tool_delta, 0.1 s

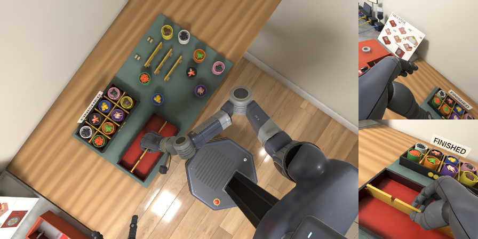R -131 1014 -80, -26 92 -30, -87 -9 49, 3, tips 15 36 125, 21 55 126, 4 53 126, -12 52 122, -27 50 109. L -169 648 -268, -29 60 75, 92 -4 39, 96, tips 15 12 123, 21 -106 124, 4 -106 125, -13 -107 122, -28 -104 102. Camera 1060, 1 100 5, 100 -1 0

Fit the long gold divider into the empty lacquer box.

R503501493500500500506t500497500i500503500m500504500r499505500l500505500 L500500500500500500500
